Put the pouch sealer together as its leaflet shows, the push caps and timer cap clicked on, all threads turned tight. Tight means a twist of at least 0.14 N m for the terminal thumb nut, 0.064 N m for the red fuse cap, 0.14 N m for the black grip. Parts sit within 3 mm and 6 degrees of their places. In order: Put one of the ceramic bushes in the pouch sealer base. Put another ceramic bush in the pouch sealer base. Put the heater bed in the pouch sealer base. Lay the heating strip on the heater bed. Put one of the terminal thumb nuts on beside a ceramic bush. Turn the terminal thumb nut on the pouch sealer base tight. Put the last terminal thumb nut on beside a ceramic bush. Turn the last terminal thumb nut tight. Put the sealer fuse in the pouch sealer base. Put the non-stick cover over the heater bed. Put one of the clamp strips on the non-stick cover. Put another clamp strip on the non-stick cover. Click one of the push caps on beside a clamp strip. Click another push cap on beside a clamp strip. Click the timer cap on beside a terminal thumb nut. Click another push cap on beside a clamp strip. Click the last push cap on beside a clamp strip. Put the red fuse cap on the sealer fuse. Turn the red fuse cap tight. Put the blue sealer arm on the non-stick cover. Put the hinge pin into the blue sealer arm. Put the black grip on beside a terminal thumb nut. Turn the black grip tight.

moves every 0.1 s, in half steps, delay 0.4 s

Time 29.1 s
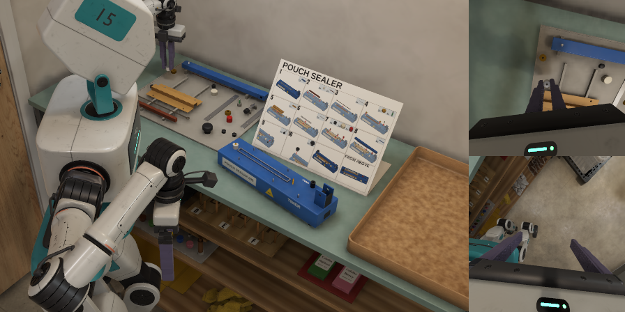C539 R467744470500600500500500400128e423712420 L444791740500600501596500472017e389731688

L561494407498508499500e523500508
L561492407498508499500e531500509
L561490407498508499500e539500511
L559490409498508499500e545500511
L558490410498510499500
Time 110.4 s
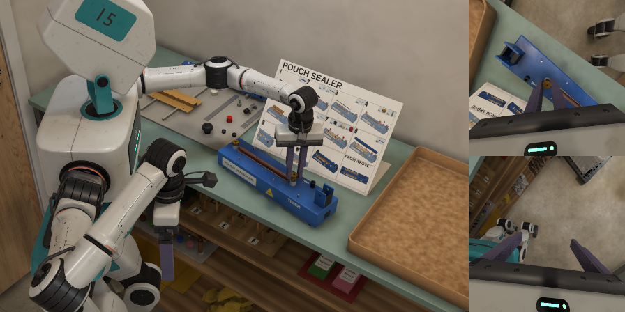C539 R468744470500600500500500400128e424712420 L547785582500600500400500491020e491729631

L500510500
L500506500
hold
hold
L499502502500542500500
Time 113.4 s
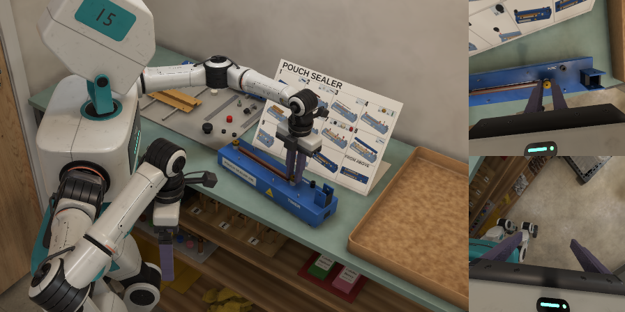C539 R467744470500600500500500400128e424712420 L547787582500600500563500423020e491728631

L500498500500560500500
L500494500
hold
hold
L500494500500500500510
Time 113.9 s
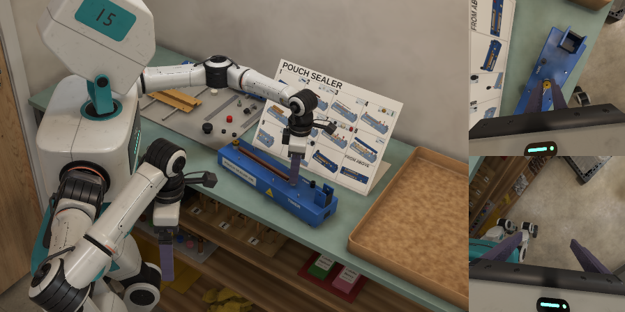C539 R467744470500600500500500400128e424712420 L547787582500600500478500403020e491728631

L500494500500500500508
hold
hold
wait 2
L498502499500476500500
L498502499500434500500
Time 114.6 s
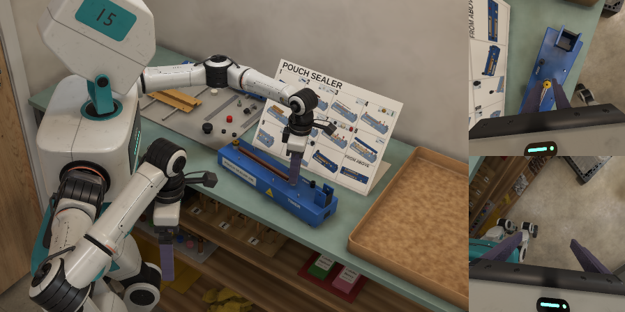C539 R467744470500600500500500400128e424712420 L547786582500600500474500403028e491728631

L500502500500404500500
L500502500500396500500
L500500500500394500500
L500500500500394500500
L500500500500394500500
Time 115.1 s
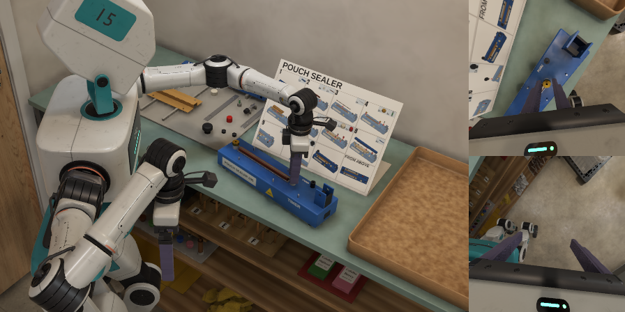C539 R467744470500600500500500400128e424712420 L547787582500600500507500400028e491728631

L500500500500394500500
L500500500498396499500
L500502500498396499500
L499502502500394500500
L500500500500394500500
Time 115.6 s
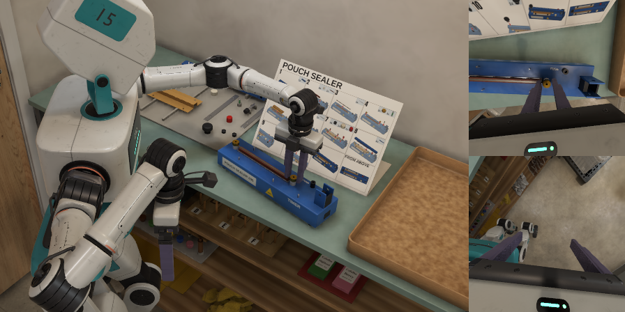C539 R467744470500600500500500400128e424712420 L547787582500600501588500453028e491728631

L500500500500394500500
L500500500500394500500
L500502500500396500500
L500502500500396500500
L500500500500394500500
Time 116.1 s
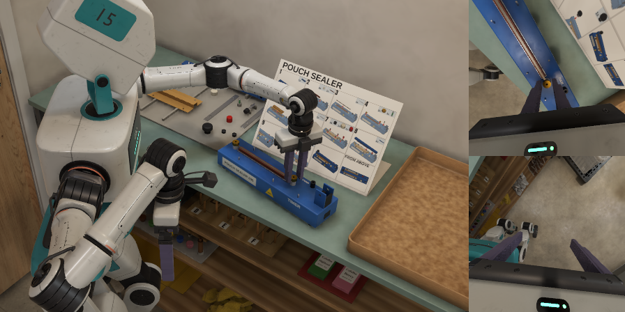C539 R467744470500600500500500400128e424712420 L547787582500600500587500549028e491728631

L500500500500394500500
L500500500500394500500
L502500501500394500500
L500500500500396500500
L500502500500396500500
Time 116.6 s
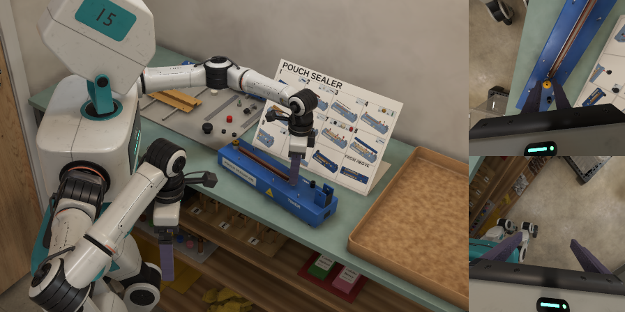C539 R467744470500600500500500400128e424712420 L547787582500600500505500600028e491729631

L500502500500394500500
L500500500500394500500
L500500500500394500500
L500502500500394500500
L500502500499420502500
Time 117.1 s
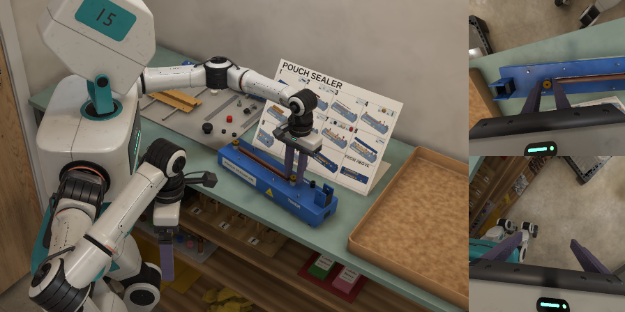C539 R467744470500600500500500400128e424712420 L547787582500600500418500557028e491729631

L498500499499462502500
hold
L500500500
hold
L500500500500500500485
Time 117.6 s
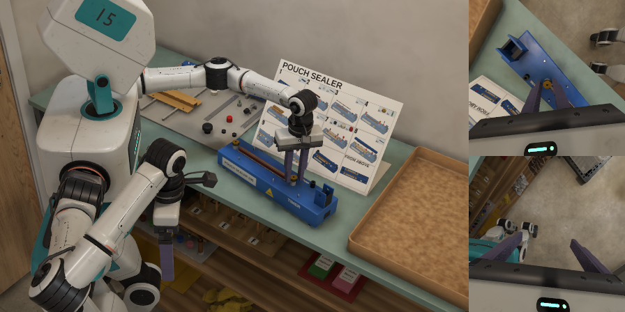C539 R467744470500600500500500400128e424712420 L547788582500600500403500475028e491730631

hold
hold
hold
L500500500500524500500
L500500500500568500500
L500500500500596500500
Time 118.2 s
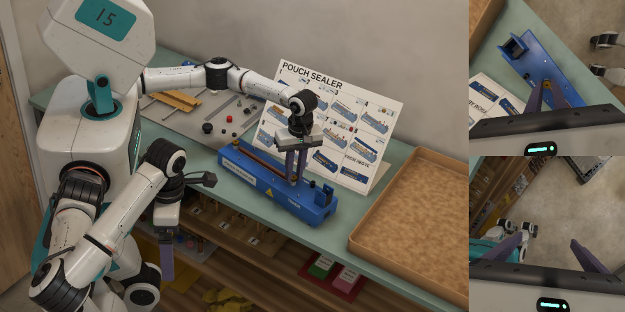C539 R467744470500600500500500400128e424712420 L547788582500600500404500473021e491730631

L500500500501604498500
L500500500501606498500
L500500500500606500500
L500500500500606500500
L500500500500606500500
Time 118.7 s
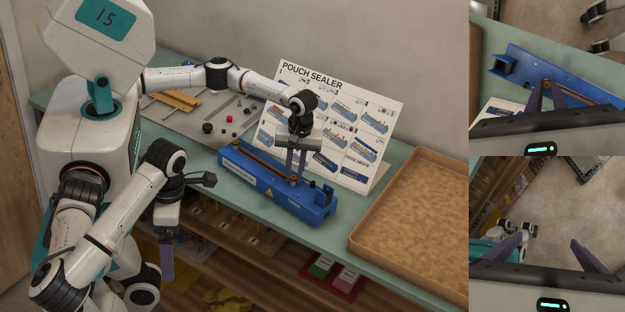C539 R467744470500600500500500400128e424712420 L547788582500600500404500526021e491729631

L500500500500604500500
L500500500500604500500
L500500500500606500500
L500500500500606500500
L500500500500606500500
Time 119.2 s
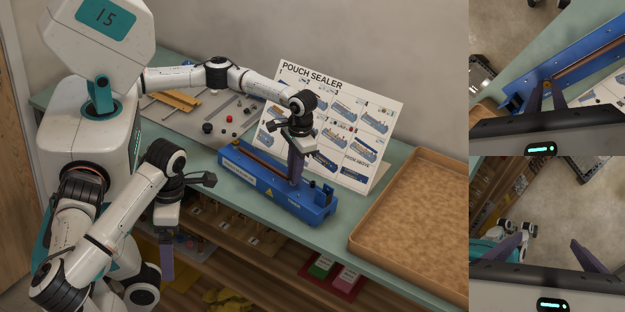C539 R467744470500600500500500400128e424712420 L547788582500600500471500596021e491729631

L500500500500606500500
L500500500500606500500
L500500500500606500500
L500500500500604500500
L500500500500604500500
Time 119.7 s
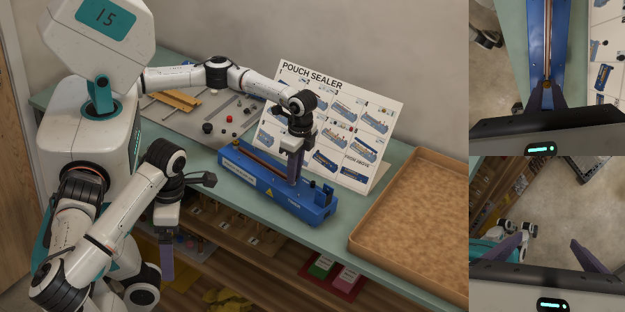C539 R467744470500600500500500400128e424712420 L547788582500600500565500576021e491729631

L500500500500606500500
L500500500500606500500
L500500500500606500500
L500500500500606500500
L500500500500606500500
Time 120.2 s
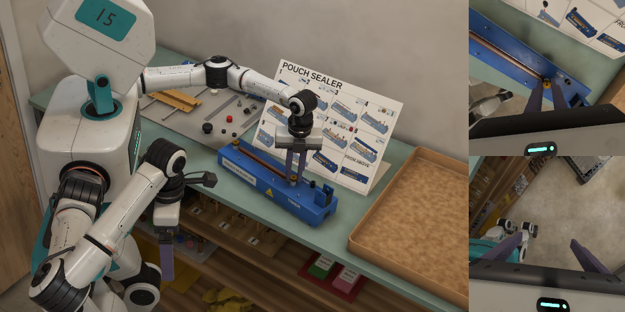C539 R467744470500600500500500400128e424712420 L547788582500600500599500486021e491728631

L500500500500606500500
L500500500500604500500
L500500500500604500500
L500500500500582500500
L500500500500540500500
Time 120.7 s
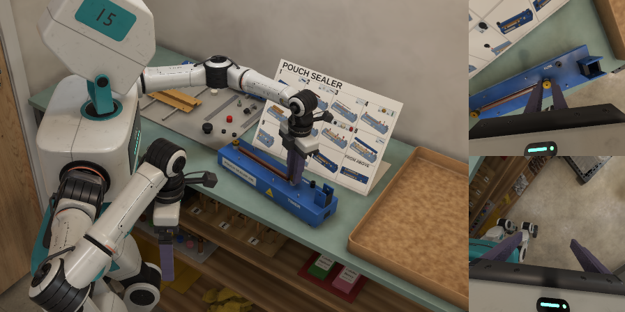C539 R467744470500600500500500400128e424712420 L547788582500600500540500408021e491728631

hold
hold
L500500500500500500510
L500500500500500500507
hold
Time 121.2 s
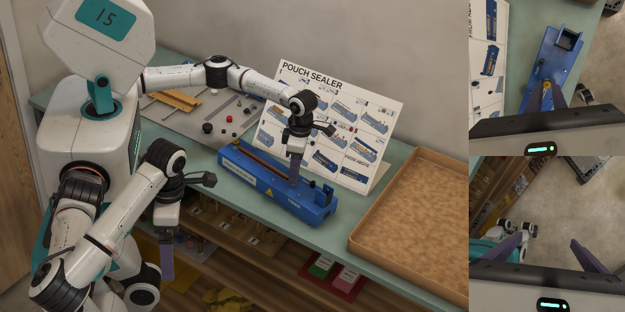C539 R467744470500600500500500400128e424712420 L547788582500600500474500403021e491728631

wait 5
L500500500500492500500
L500500500500454500500
L500500500500416500500
L500500500500398500500
L500500500500394500500
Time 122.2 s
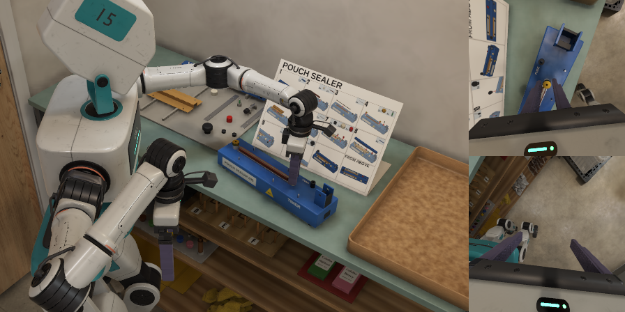C539 R467744470500600500500500400128e424712420 L547788582500600500475500403028e491728631

L500500500500394500500
L500500500500394500500
L500500500500396500500
L500500500500396500500
L500500500500394500500
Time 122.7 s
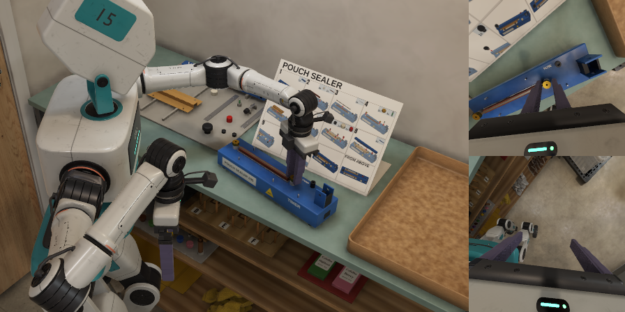C539 R467744470500600500500500400128e424712420 L547788582500600500555500416028e491728631

L500500500500394500500
L500500500500394500500
L500500500500394500500
L500500500501396498500
L500500500501396498500
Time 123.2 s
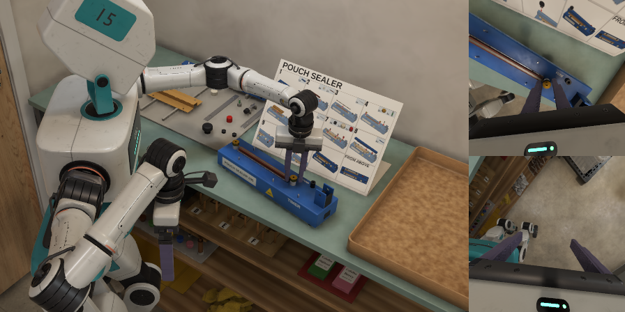C539 R467744470500600500500500400128e424712420 L547788582500600500600500502028e491728631

L500500500498394499500
L500500500498394499500
L500500500500394500500
L500500500500394500500
L500500500500396500500
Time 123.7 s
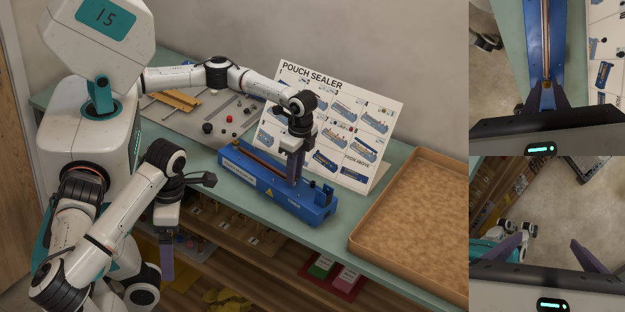C539 R467744470500600500500500400128e424712420 L547788582500600500552500585028e491729631

L500500500500396500500
L500500500500394500500
L500500500500394500500
L500500500499394502500
L500500500499396502500
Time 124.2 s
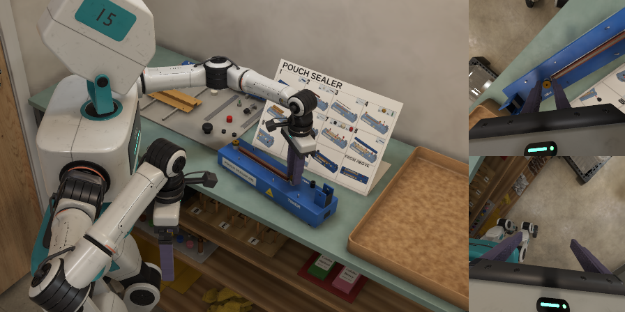C539 R467744470500600500500500400128e424712420 L547788582500600500456500590028e491729632

L500500500500396500500
L500500500500402500500
L500500500500438500500
hold
hold
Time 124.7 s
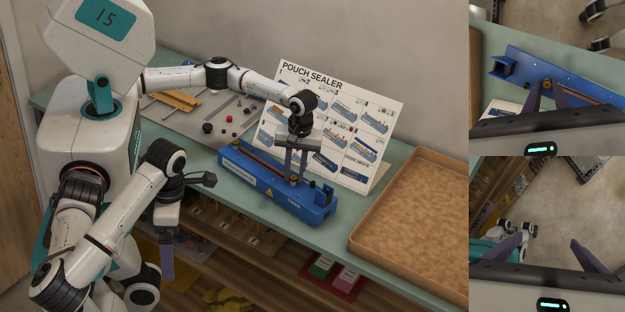C539 R467744470500600500500500400128e424712420 L547788582500600500401500511028e491729631

hold
L500500500500500500485
hold
hold
hold
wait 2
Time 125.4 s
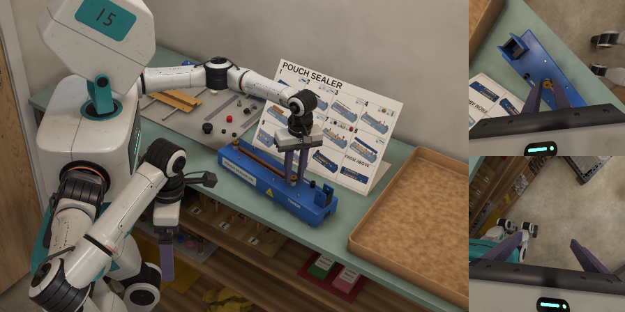C539 R467744470500600500500500400128e424712420 L547788582500600500404500474028e491729631

L500500500500524500500
L500500500500566500504
L500500500500596500500
L500500500500604500500
L500500500500606500500
L500500500500606500500
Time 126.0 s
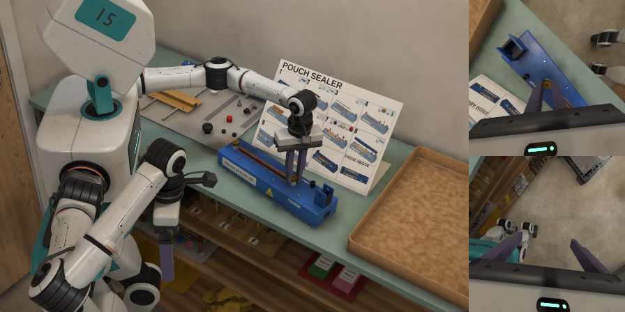C539 R467744470500600500500500400128e424712420 L547788582500600500402500481020e491729631

L500500500500606500500
L502500501500606500500
L502500501500604500500
L502500501500604500500
L500500500501606498500
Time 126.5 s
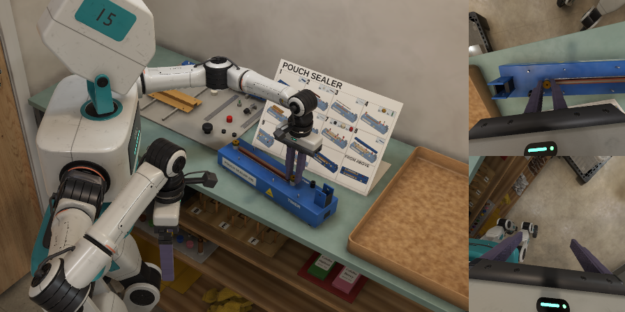C539 R467744470500600500500500400128e424712420 L547788582500600500428500570020e491729631

L500500500501606498500
L500500500500606500500
L500500500500606500500
L500500500500606500500
L500500500500604500500
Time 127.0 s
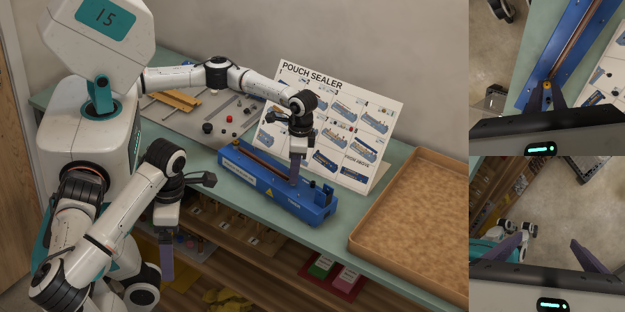C539 R467744470500600500500500400128e424712420 L547788582500600500521500598020e491729631

L500500500500604500500
L500500500500606500500
L500500500500606500500
L500500500500606500500
L500500500500606500500
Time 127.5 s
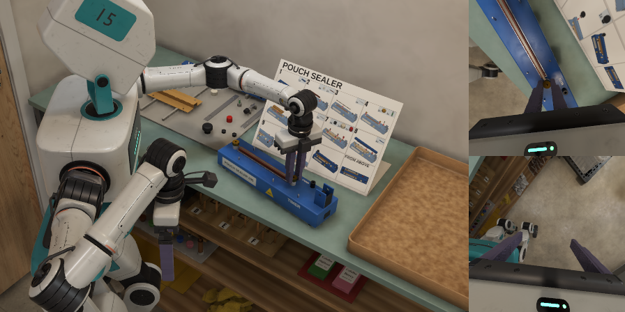C539 R467744470500600500500500400128e424712420 L547788582500600500594500535020e491728631

L500500500500606500500
L500500500500606500500
L500500500501604498500
L500500500501604498500
L500500500500606500500
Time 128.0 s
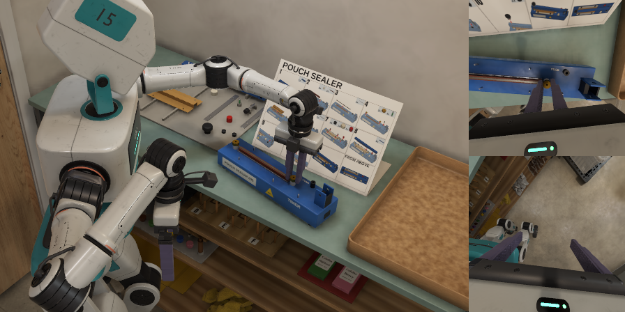C539 R467744470500600500500500400128e424712420 L547788582500600500580500439020e491728631

L500500500500582500500
L500500500500538500500
L500500500500510500500
hold
hold
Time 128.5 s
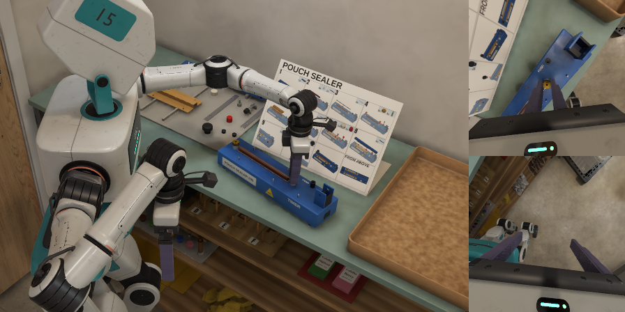C539 R467744470500600500500500400128e424712420 L547788582500600500491500400020e491728631

L500500500500500500510
L500500500500500500509
hold
hold
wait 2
L500500500500476500500
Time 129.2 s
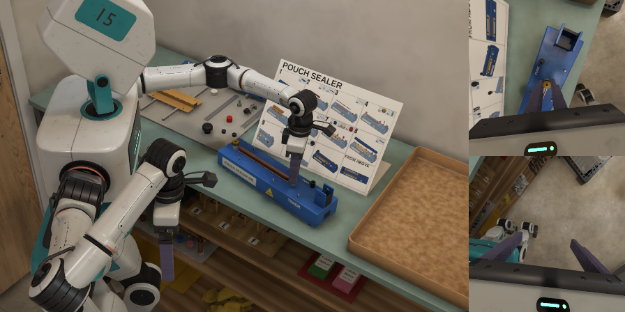C539 R467744470500600500500500400128e424712420 L547788582500600500474500403020e491728631

L500500500500432500500
L500500500500404500500
L500500500500396500500
L500500500500394500500
L500500500500394500500
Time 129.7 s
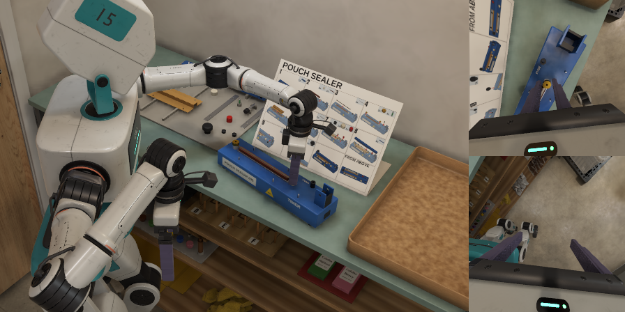C539 R467744470500600500500500400128e424712420 L547788582500600500489500401029e491728631

L500500500500394500500
L500500500500394500500
L500500500500396500500
L500500500498396499500
L500500500498394499500
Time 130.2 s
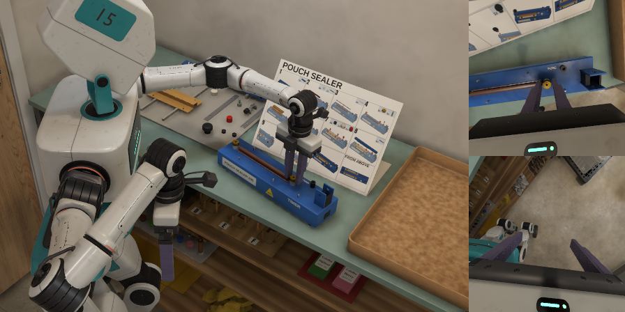C539 R467744470500600500500500400128e424712420 L547788582500600500577500436029e491728631

L500500500500394500500
L500500500500394500500
L500500500500394500500
L500500500500396500500
L500500500500396500500
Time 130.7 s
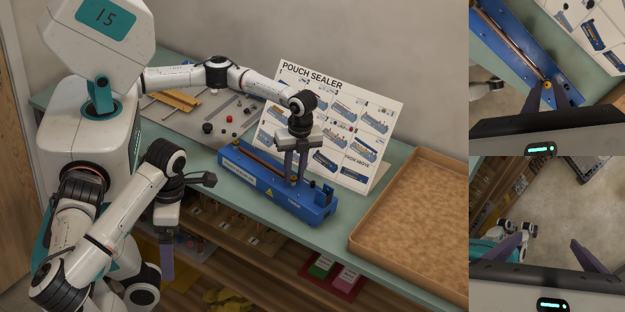C539 R467744470500600500500500400128e424712420 L547788582500600500595500531029e491728631

L500500500500394500500
L500500500500394500500
L500500500500394500500
L500500500500394500500
L500500500500396500500
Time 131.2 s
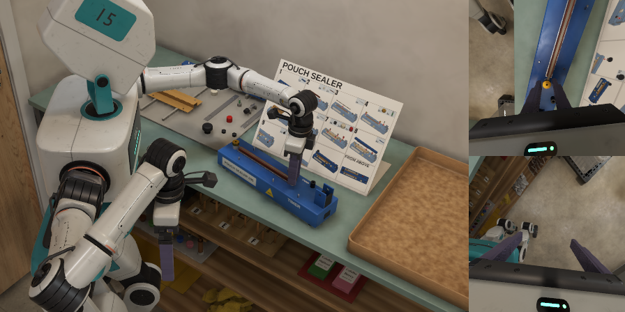C539 R467744470500600500500500400128e424712420 L547788582500600500525500597029e491729631

L500500500500396500500
L500500500500394500500
L500500500500394500500
L500500500500394500500
L500500500500394500500
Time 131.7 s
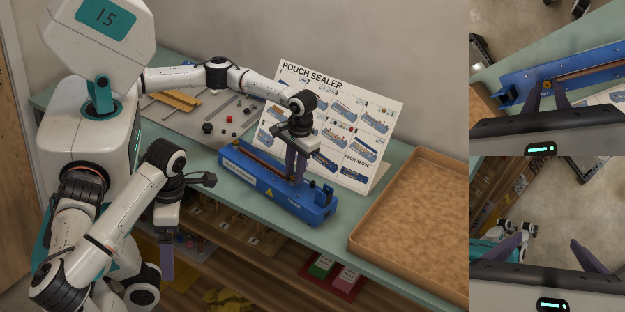C539 R467744470500600500500500400128e424712420 L547788582500600500431500573029e491729631

L500500500499420502500
L500500500499462502500
hold
hold
L500500500500502500484
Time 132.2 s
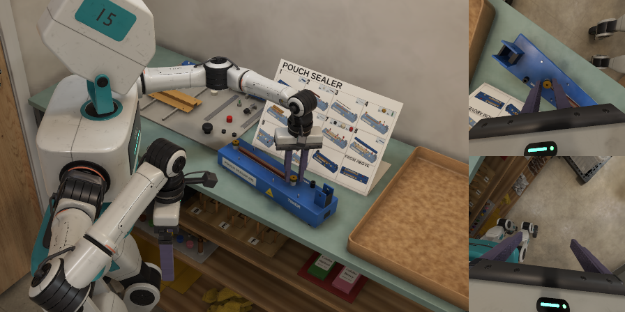C539 R467744470500600500500500400128e424712420 L547788582501600500402501483029e491729631

hold
hold
hold
hold
hold
L500500500501506498500
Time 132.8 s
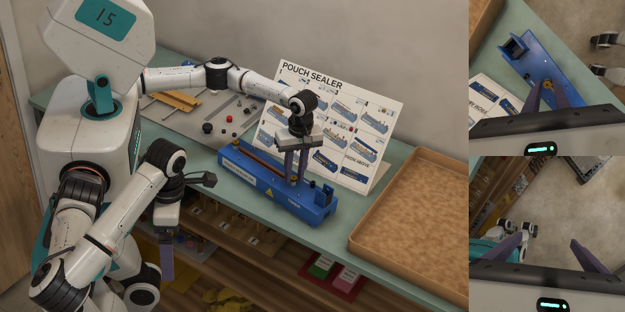C539 R467744470500600500500500400128e424712420 L547788582500600500403500474029e491730631

L500500500501544498500
L500500500500584500500
L500500500500602500500
L500500500500606500500
L500500500500606500500
L500500500500604500500
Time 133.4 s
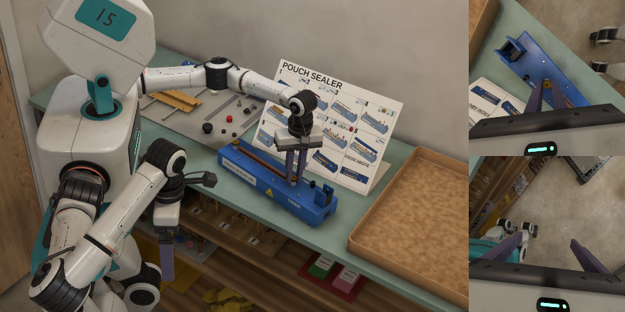C539 R468744470500600500500500400128e424712420 L547788582500600500401500488020e491729631

L502500501500604500500
L502500501500606500500
L502500501500606500500
L502500501501606498500
L502500501501606498500
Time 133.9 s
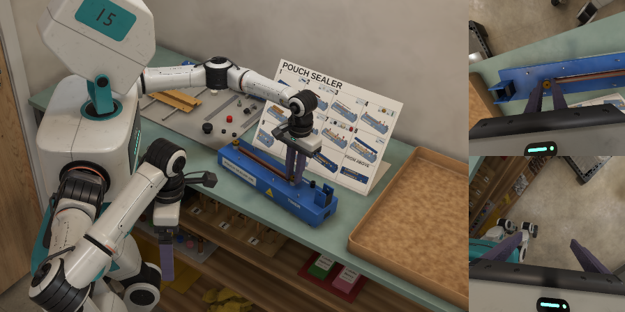C539 R467744470500600500500500400128e424712420 L547788582500600500435500576020e491729631

L502500501500606500500
L500500500500604500500
L500500500500604500500
L500500500500606500500
L500500500500606500500
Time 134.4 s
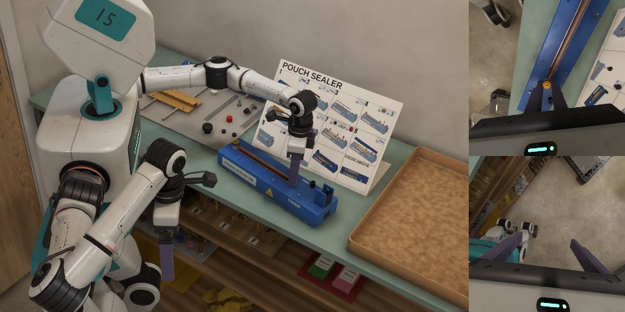C539 R467744470500600500500500400128e424712420 L547788582500600500531500595020e491729631

L500500500500606500500
L500500500500606500500
L500500500500606500500
L500500500500606500500
L500500500500606500500
